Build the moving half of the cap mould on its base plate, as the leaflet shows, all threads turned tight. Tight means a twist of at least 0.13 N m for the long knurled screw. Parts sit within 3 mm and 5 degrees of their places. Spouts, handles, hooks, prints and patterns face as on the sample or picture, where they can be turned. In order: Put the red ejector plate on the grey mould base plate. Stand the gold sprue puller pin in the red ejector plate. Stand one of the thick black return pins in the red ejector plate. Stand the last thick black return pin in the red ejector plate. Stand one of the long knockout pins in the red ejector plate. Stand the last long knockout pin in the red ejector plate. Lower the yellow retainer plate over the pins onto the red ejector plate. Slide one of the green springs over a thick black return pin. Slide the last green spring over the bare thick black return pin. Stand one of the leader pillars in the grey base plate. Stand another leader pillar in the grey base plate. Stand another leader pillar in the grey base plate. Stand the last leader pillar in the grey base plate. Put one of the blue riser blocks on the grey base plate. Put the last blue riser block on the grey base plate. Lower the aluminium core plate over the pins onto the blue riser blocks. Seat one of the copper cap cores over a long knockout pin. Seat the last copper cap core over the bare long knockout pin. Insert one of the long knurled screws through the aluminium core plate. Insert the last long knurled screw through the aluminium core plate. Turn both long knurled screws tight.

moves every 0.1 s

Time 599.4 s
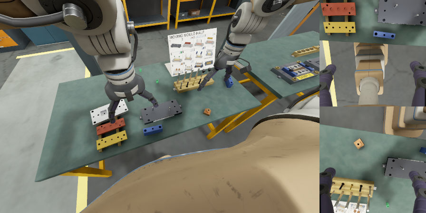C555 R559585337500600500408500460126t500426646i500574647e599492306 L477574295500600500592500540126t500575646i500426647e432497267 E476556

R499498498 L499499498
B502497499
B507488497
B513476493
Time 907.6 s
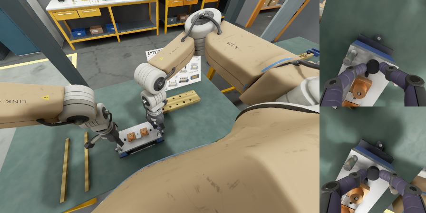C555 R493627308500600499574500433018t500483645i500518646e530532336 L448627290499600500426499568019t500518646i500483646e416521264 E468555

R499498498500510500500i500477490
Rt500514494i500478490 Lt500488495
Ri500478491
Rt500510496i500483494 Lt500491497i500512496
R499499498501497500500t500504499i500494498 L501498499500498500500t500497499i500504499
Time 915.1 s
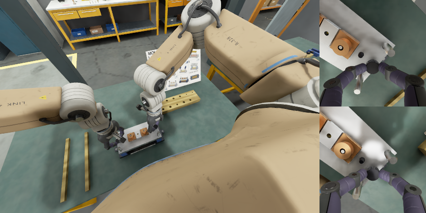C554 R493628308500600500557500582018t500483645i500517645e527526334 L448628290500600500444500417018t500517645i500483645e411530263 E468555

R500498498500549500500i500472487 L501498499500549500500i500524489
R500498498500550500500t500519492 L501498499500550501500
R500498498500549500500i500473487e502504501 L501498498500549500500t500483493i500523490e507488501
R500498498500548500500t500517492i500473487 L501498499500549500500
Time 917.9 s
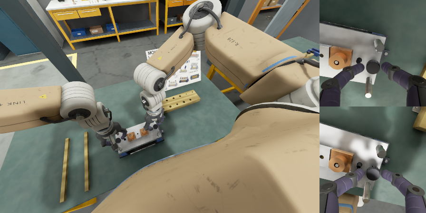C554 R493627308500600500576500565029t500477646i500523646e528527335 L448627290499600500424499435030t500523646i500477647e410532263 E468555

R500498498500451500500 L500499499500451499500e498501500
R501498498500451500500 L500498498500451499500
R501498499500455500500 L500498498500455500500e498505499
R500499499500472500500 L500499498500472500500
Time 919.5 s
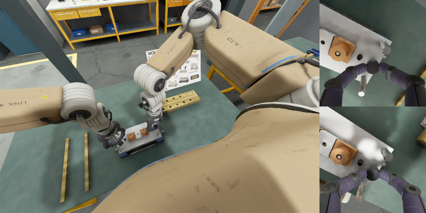C554 R493628308500600500570500571017t500483645i500517646e527527335 L448628290499600500430499429018t500518645i500483646e411530263 E468555

R500498498500550500500t500520491i500470485 L500498499500550500500i500525489e506487501
R500498498500549500500t500519492i500472486 L500498499500549500500i500524489
R500498498500550500500t500518492i500473487e502504501 L500498498500550500500
R500498498500550500500t500517493i500474488 L501498499500550500500i500523490
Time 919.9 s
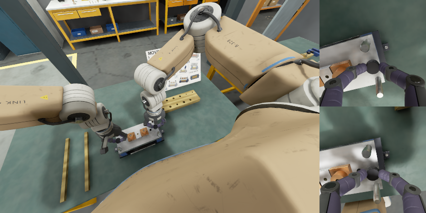C554 R493627308500600499600500504018t500483645i500517646e529530335 L448627290499600500400499496018t500518645i500483646e413525263 E468555

R499498498500550500500 L501498499500550500500t500484493
R499498498500550500500t500516493i500475488 L501498499500550500500
R499498498500545500500t500516494i500475489 L501498499500545500500e502496500
R499498498500528500500 L501498499500528500500
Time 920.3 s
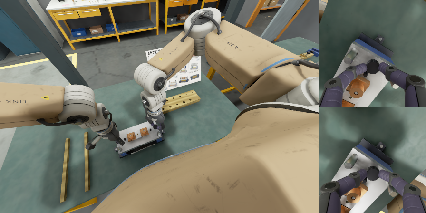C554 R493627308500600500578500437018t500483645i500517646e530532336 L448627290499600500422499563018t500518645i500483646e416522264 E468555

R499498498500511500500t500515494i500476489
Ri500477489
Rt500514494i500478490 L501498498501500500500
Rt500513495i500479491
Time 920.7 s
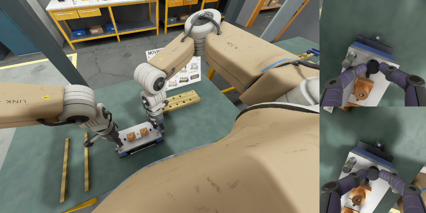C554 R493627308500600499571500429018t500483645i500517646e530533336 L448627290499600501429499570018t500518645i500483646e416521264 E468555

hold
Rt500510497i500484494 Lt500488495i500517493
R499499498500498500500t500503499i500494498 L501498499500498500500t500496499i500506498
R499499498500497500500t500499500i500501500 L501498499500496500500t500501500i500499500
R499500498500496500500t500497500i500503500 L501498499500495499500t500503500i500497500
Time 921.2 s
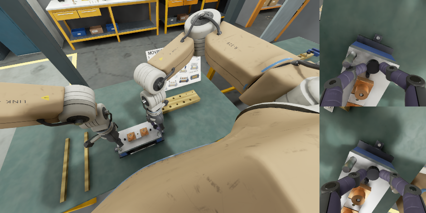C554 R493627308500600499572499431020t500482646i500518646e530533336 L448627290499600501428498569021t500519646i500482646e416521264 E468555

R499500498500492500500t500496500i500504500 L500498499500492499500t500503500i500497500
R500499498500476500500 L500498499500477500500
R500498499500459501500t500499500e499493499 L500499498500460500500i500498500
R500498499500451501500t500499500 L500499498500452500500t500501500i500498500
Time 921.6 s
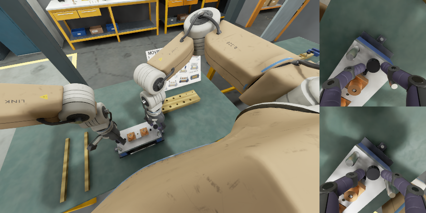C554 R493627308500600499591500460027t500478646i500522647e529531336 L448627290499600500408499540026t500522646i500480646e414524264 E468555

R500499499501450500500t500499500i500501500 L500499498500450500500i500498500
R500499498500450500500 L500499498500449500500t500501500
R500498498500451500500t500499500 L500499499500451500500e496509500
R500498499500452500500 L500499499500452500500i500499500
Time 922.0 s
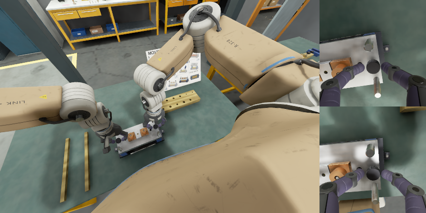C554 R493628308500600499595500532029t500477646i500523647e528529335 L448628290499600500405499467029t500523646i500478646e412529263 E468555

R500499499500450500500 L499499499501450500500
R501499499500450500500 L500499498501451500500
R500498498500451501500e498492498 L500499498500452500500e496509499
R500499499500451501500 L500499499500451500500e500501501
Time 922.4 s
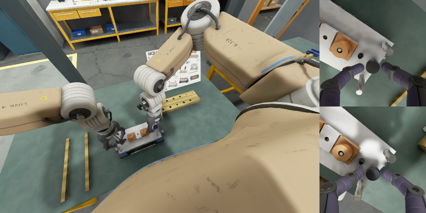C554 R493628308500600500547500588030t500477646i500523647e527526334 L448628290500600500453500412030t500523646i500477646e410534263 E468555

R500498499500454500500 L500498499500453500500
R500498499500472500500 L501498499500471500500
R501499499500490500500 L500499498
hold
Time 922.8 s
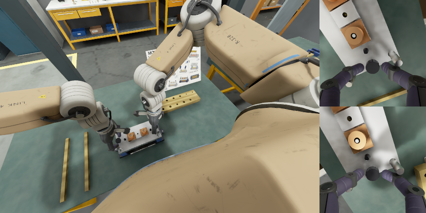C554 R493627308500600500504500600030t500477646i500523647e526524334 L448627290500600500496500400030t500523646i500477646e409534263 E468555

hold
R500499498500502500500t500504500i500495500 L500499499500501500500t500495500i500504500
R500499498500503500500 L500499499500503500500
R500499499500504500500t500504500i500495500 L500499498501504500500
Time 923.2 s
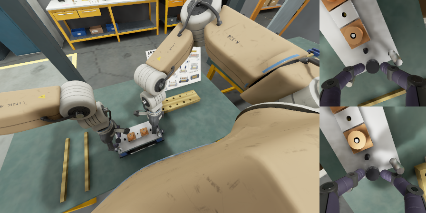C554 R493627308500600500507500600024t500479646i500520647e526524334 L448627290500600500494500400024t500520646i500479646e409534263 E468555

R500498499500508500500t500501500i500498500 L501499498501508500500t500497500i500504500e501495501
R500498499500523500500t500510496i500485494 L500499499500523500500t500494498i500509497
R500499499500540500500t500519492i500472486 L500499499500540500500t500485494i500523491
R500499498500548500500t500522490i500467483 L500498499500548500500t500478490i500531484
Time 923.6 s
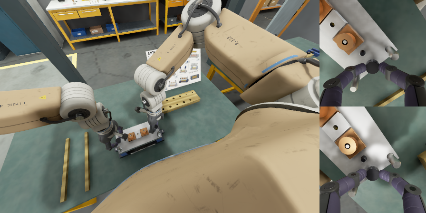C554 R493628308500600499540501592018t500482645i500517646e527526334 L448627290500600500460500408019t500518646i500482646e410532263 E468555

R500498498500549500500t500520491i500470484 L500498499500549500500t500480491i500528486
R500498498500549500500i500470485e501504501 L500498499500549500500i500527487e507487501
R500498498500550499500t500519492i500471486 L501498498500550501500t500482492i500524489
R500498498500549499500t500518492 L501498499500549501500t500483493i500523490
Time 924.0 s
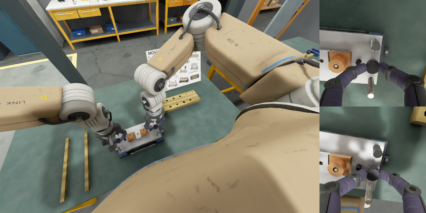C554 R493628308500600499592500539017t500483645i500517646e528528335 L448627290499600500408499460018t500517646i500483646e413527263 E468555

R500498498500549500500i500472486 L501498499500549500500i500522490
R500498498501550500500t500517493i500472487 L501498499500550500500t500484494i500521491
R500498498501549500500i500473487 L501498499500549500500
R499498498500549500500 L501498499500549500500i500520492
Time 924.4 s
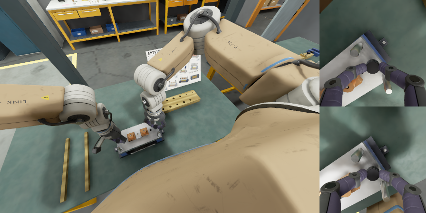C554 R493628308500600500594500467018t500483645i500517646e529532336 L448627290499600501406499533018t500518646i500483646e415523264 E468555

R499498498500546500500t500516493i500473488e501503500 L501498499500546500500t500485494
R499498498500529500500i500474488 L501498498500529500500i500519492e501498500
Lt500486494
R499498498 Li500518493
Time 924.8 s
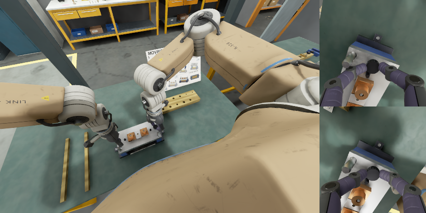C554 R493628308500600500571500430018t500483645i500517646e530532336 L448627290499600501429499570018t500518646i500483646e416521264 E468555

R499498498500500500500 L501498499500500500500i500517493
Rt500515494i500475489
Lt500487495
Rt500511495i500481492 Lt500490496i500513495
R499498498500498500500t500504499i500493498 L501498498500498499500t500497499i500505499
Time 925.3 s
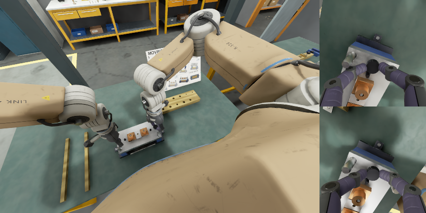C554 R493628308500600499571499429018t500483645i500517646e530532336 L448627290499600501429499571019t500518646i500483646e416521264 E468555

R499498498500496500500t500499500i500501500 L501498498500496499500t500501500i500499500
R499498498500495501500t500497500i500503500 L501498499500495500500t500503500i500497500
R499498498500492501500t500497500i500503500 L500498499500492500500t500503500i500496500
R500499498500476500500 L500499498500477500500
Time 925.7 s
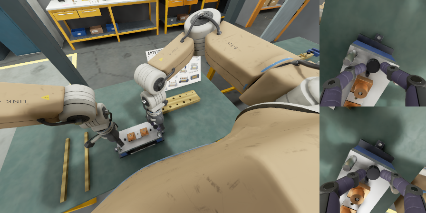C554 R493628308500600499576500435024t500480645i500521646e530532336 L448627290499600500424499565025t500521646i500480646e416522264 E468555

R500499499500459500500 L500499498500460500500
R500499499500452500500t500499500i500501500 L500499499501452500500t500501500i500498500
R500498499501452500500t500498500i500502500 L499499499501451500500t500501500e494510499
R500498499501451500500 L499499498500450500500
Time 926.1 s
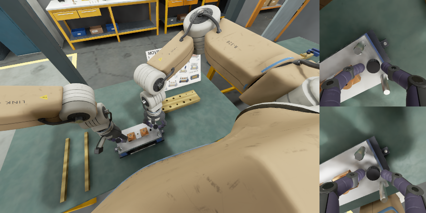C554 R493627308500600500600500496027t500478645i500522647e529530335 L448627290499600501400499503028t500523646i500478646e413526263 E468555

R500499498500451500500t500498501e498492499 L500499498500451500500t500501500
R501499499500450500500 L501499499500451500500
R500498499500450500500 L500499499500451500500
R500498499500451500500 L500498499501451500500e495509500
